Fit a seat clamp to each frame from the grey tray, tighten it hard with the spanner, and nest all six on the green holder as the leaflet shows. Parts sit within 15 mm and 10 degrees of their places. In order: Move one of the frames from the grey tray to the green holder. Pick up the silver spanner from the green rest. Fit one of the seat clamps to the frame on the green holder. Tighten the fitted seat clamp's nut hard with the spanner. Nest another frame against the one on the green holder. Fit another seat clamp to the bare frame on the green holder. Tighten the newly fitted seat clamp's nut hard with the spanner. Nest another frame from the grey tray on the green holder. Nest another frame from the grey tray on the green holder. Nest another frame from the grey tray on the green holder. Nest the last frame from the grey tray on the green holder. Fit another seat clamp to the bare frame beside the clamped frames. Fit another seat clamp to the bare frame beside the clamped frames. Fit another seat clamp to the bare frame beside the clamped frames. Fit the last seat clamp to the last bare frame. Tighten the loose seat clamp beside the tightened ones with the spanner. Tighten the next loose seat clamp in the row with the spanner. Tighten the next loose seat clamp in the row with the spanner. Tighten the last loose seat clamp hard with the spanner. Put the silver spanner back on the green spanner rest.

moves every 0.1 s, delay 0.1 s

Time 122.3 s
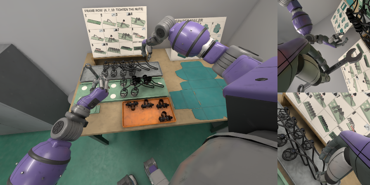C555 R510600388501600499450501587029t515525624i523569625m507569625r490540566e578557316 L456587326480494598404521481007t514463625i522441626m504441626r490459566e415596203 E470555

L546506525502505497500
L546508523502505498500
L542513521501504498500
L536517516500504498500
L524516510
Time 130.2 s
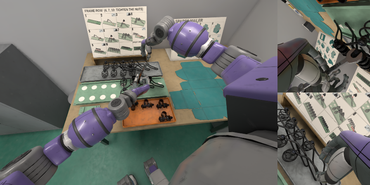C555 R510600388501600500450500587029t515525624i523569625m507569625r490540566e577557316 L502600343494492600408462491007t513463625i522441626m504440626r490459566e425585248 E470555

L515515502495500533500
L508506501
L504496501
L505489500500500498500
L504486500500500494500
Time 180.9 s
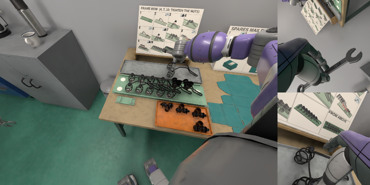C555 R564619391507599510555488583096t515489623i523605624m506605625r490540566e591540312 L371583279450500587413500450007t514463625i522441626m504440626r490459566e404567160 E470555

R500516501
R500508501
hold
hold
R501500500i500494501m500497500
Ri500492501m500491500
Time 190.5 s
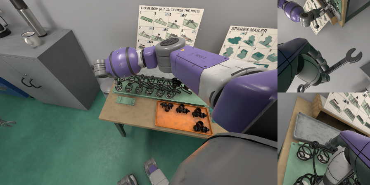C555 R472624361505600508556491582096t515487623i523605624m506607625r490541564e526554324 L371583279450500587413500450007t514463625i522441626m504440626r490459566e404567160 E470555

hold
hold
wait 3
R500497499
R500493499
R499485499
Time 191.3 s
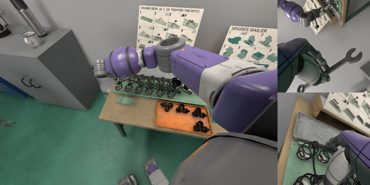C555 R472624361505600508556491583096t515489623i523605624m506606625r490540566e526554324 L371583279450500587413500450007t514463625i522441626m504440626r490459566e404567160 E470555

R499476499
R499469499
R500467499e503482505
R500471499e502483504
R499479499e501488503
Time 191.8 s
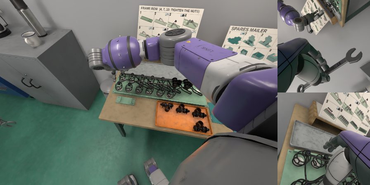C555 R471610360504600508556491582096t515489623i523605624m506606625r490540566e528549326 L371583279450500587413500450007t514463625i522441626m504440626r490459566e404567160 E470555

R500490499
R500496500
hold
hold
hold
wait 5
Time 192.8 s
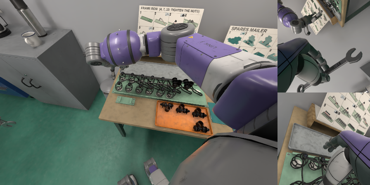C555 R471606360505600508556491582096t515489623i523605624m506606625r490540566e528545327 L371583279450500587413500450007t514463625i522441626m504440626r490459566e404567160 E470555

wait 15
R506500498500498500500t500504501i500498501m500499500
R513500495499494500500t500512501i500490501m500493500
R526500489499488500500t500517501i500485501m500488500
R537500485499484500500t500515501m500488500
R546501481499480499500t500513500i500490500m500488500
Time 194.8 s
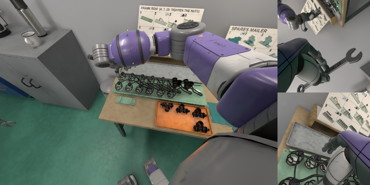C555 R476606358504600507548491587083t515499624i523595626m506599625r490540566e536545328 L371583279450500587413500450007t514463625i522441626m504440626r490459566e404567160 E470555

R550501479499477499500t500513500i500489500m500488500e568490494
R551501478498476499500t500512500i500488500m500488500e571486488
R552501478498476500500t500504500i500489500m500488500
R551502478498477500500t500502500i500495500m500490500
R552501478498477499500t500502500i500496500m500495500
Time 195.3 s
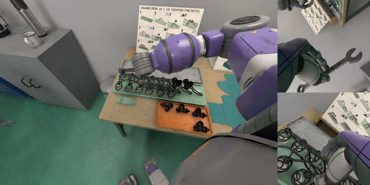C555 R504606346502600507506493600046t515517624i523576626m506579625r490540566e571540323 L371583279450500587413500450007t514463625i522441626m504440626r490459566e404567160 E470555

R553502478498476499500m501497500
R551502479498477500500i500497500m500498500
R552503478498476500500t501512498i500493499m500492498r500500498
R551504478498477500500t500503500i500498500m500498500r500499500
R552505478498477499500t500499500i500502500m500502500r500500501
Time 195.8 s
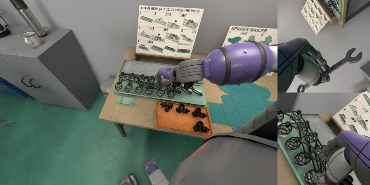C555 R529607335501600505467496594036t515521624i523572625m506572625r490540566e607534295 L371583279450500587413500450007t514463625i522441626m504440626r490459566e404567160 E470555

R552505479498476500500m500504501r500500501e526478433
R550506480498477500500e514468450
R546506481498479500500e502457474
R537505486499484500500e494455495
R525503493500489500500e490461509
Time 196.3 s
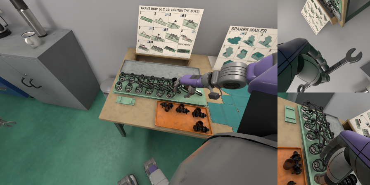C555 R554610324500600502432499573039t515520624i523574625m506574625r490540566e618519267 L371583279450500587413500450007t514463625i522441626m504440626r490459566e404567160 E470555

R517503495500492500500
R515503495500493500500
R516504494499493499500
R514504493499493499500
R517505492499492500500e486488518
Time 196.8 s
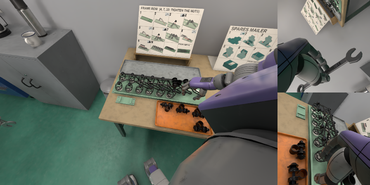C555 R566611320500600502420499560039t515520624i523574625m506574625r490540566e609500278 L371583279450500587413500450007t514463625i522441626m504440626r490459566e404567160 E470555

R530510487499486500500
R540516482498481500500
R539522483498482500500
R531525486499486500500
R518523492499492499500
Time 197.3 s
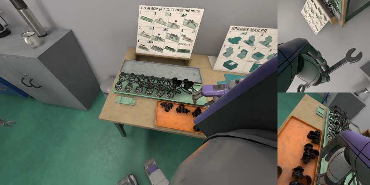C555 R582619313499600500407499537039t515520624i523574625m506574625r490540566e604499288 L371583279450500587413500450007t514463625i522441626m504440626r490459566e404567160 E470555

R508517496
hold
R500503500
hold
hold
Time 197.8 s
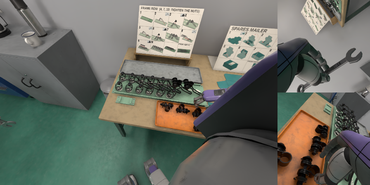C555 R585625311500600500405500533039t515520624i523574625m506574625r490540566e605506290 L371583279450500587413500450007t514463625i522441626m504440626r490459566e404567160 E470555

R500504501501499500500
R501510501
R501518501500499501500
R500522502
R499520501
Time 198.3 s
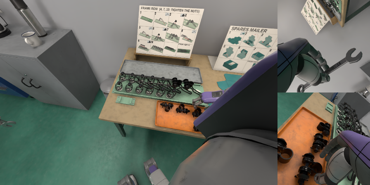C555 R585630312499600500405499531039t515520624i523574625m506574625r490540566e606510291 L371583279450500587413500450007t514463625i522441626m504440626r490459566e404567160 E470555

R500514500
R500507500
R500502500
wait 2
Rt500505500i500495500m500495500
hold
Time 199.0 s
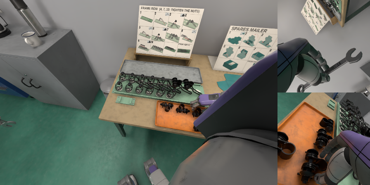C555 R585635312500600500405500531039t515520624i523574625m506574625r490540566e608516292 L371583279450500587413500450007t514463625i522441626m504440626r490459566e404567160 E470555

Ri500495500m500495500
Rt500504500i500495500m500495500
Ri500495500m500495500
Rt500504500i500495500m500495500
Rt500499500i500500499m500495500
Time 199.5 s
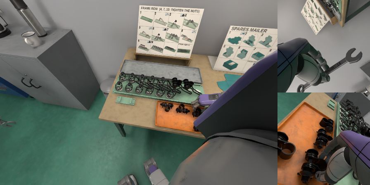C555 R585635312500600500405500531026t515526624i523567626m506566625r490540566e608516292 L371583279450500587413500450007t514463625i522441626m504440626r490459566e404567160 E470555

Rm500495500
Rt500505499i500496499m500498499
Rt501516496i499491498m500496497r500500498
Rt501518496r500500497
Rt501518495i499491498m500494497r500500497
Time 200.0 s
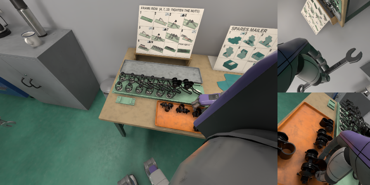C555 R585635312500600500405500531022t515526624i524565625m506562625r490540565e608516292 L371583279450500587413500450007t514463625i522441626m504440626r490459566e404567160 E470555

R500497500t502518495i499490498r500500497
R500491500t502518495m500493498r500500497
R499478501500501500500t502519495i498489497r500500497
R498464502500502500500i498488496r500500497
R493454506500507500500
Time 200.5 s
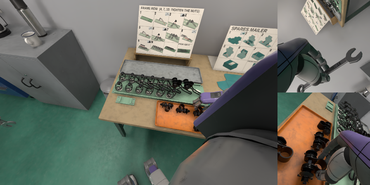C555 R585629312500600500405500532021t515528624i524565626m506562625r490540560e607512291 L371583279450500587413500450007t514463625i522441626m504440626r490459566e404567160 E470555

R487450511500514500500t503520494m499492497r500501497
R481455517500521500500t503523492i498487496m499491496
R475463523500528500500t504525491i497486495
R476475521500526501500m500491496r500501499
R485487513500517501500i497485495
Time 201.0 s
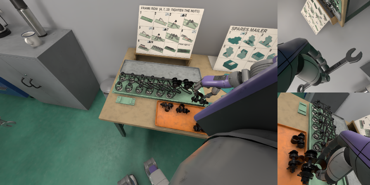C555 R576607321500600500422500563020t515528624i524565626m506562625r490541557e602491283 L371583279450500587413500450007t514463625i522441626m504440626r490459566e404567160 E470555

R492495508500510500500t503524492i498484495r500501499
R494498507500508500500
R494498506501507500500
R495497506501507500500
R493497506500507501500
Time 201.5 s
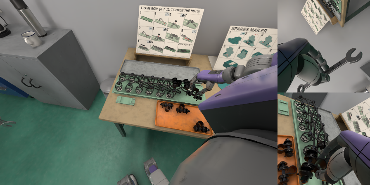C555 R572604325500600501434500575020t516528624i524566626m506562625r490542556e608493274 L371583279450500587413500450007t514463625i522441626m504440626r490459566e404567160 E470555

R492498505499507501500
R491498506500507500500e521541471
R487498511500513500500e518547479
R480498518500521500500
R474499524500527500500
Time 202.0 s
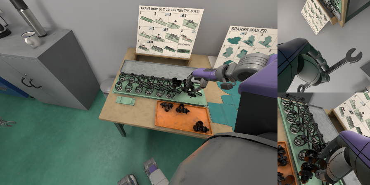C555 R566604329500600500450500587020t516528624i524566626m506562625r490542556e618512261 L371583279450500587413500450007t514463625i522441626m504440626r490459566e404567161 E470555

R472499527501531500500
R471500528501533500500
R470501529501533499500
R469503528501533499500
R471507526501530500500
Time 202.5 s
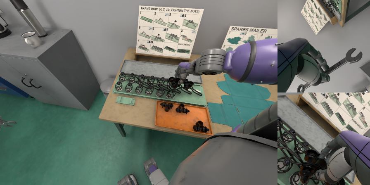C555 R551604343500600500505500600020t516528624i524566626m506562625r490542556e615530280 L371583279450500587413500450007t514463625i522441626m504440626r490459566e404567160 E470555

R477510520500524500500
R486512512500516500500
R493511506500508500500
R498507502
hold
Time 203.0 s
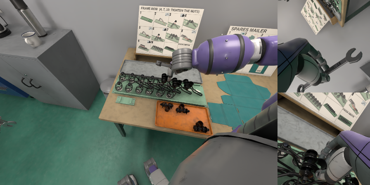C555 R543609351500600500535499594020t516528624i524566626m506562625r490542556e601535302 L371583279450500587413500450007t514463625i522441626m504440626r490459566e404567160 E470555

R500500500500500500500
Rt501524492i497483494m500492497r500501500
R501501500501500501500
R502505499502500504500
R503509499503500506500
R503513498503500507500
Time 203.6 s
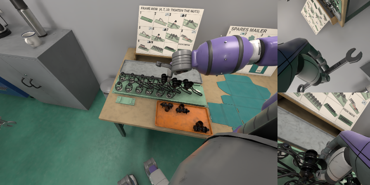C555 R543611351498600502535499593020t515528624i523565626m506562625r490543556e602535302 L371583279450500587413500450007t514463625i522441626m504440626r490459566e404567160 E470555

R502514499502500506500
R501511499501500503500
R500507500
hold
hold
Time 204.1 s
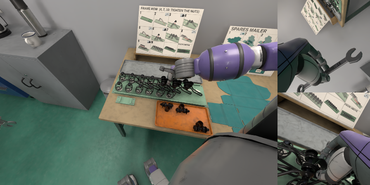C555 R544616351491599505536499593020t514528624i523565625m506562625r490543556e603536300 L371583279450500587413500450007t514463625i522441626m504440626r490459566e404567160 E470555

Rt503521493i498486495m500493497
Rt501509498i499494498m500497499
Rt500499500i500501500m500501500
Ri500501500
Rt500498500i500501500m500502500
R500501500t500498500i500502500m500502500
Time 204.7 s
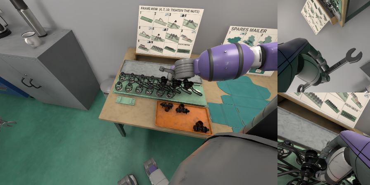C555 R544616351491599505536499593024t515526624i524567626m506563625r490543556e603536300 L371583279450500587413500450007t514463625i522441626m504440626r490459566e404567160 E470555

Rt500496500i500504500m500505500
Rt500496500i500505500m500507500r500498504
Ri500502500r500499505
Rt500499500r500499505
Rr500499506
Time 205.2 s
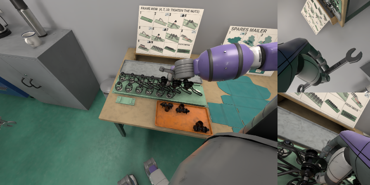C555 R544617351491599505536499593034t515522624i524572626m506571625r490542560e603536300 L371583279450500587413500450007t514463625i522441626m504440626r490459566e404567160 E470555

R500496500
R500491500r500499504
R498483500499498500500
R495477501498496499500
R489481504495493496500
